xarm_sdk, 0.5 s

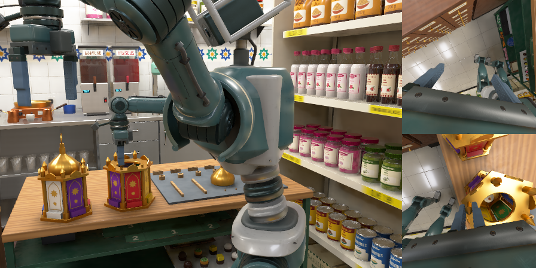R 525 -231 191, 0 0 -100, 61 -79 0, 16. L 305 359 484, 0 0 -100, 0 -100 0, 110. Base. Camera -164 897 538, 31 -93 -19, -95 -32 -1
right.set_servo_cartesian([524.6, -231.3, 191.3, -179.9, -0.2, 37.7])
right.set_gripper_position(121)
left.set_servo_cartesian([305.3, 359.3, 484.0, 180.0, 0.0, 0.0])
left.set_gripper_position(850)
base.move(0.0, 0.0, 0.0)

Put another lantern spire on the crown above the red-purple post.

right.set_servo_cartesian([524.6, -231.2, 177.5, -179.8, -0.2, 37.7])
right.set_gripper_position(0)
base.move(-0.1, -0.3, 0.0)
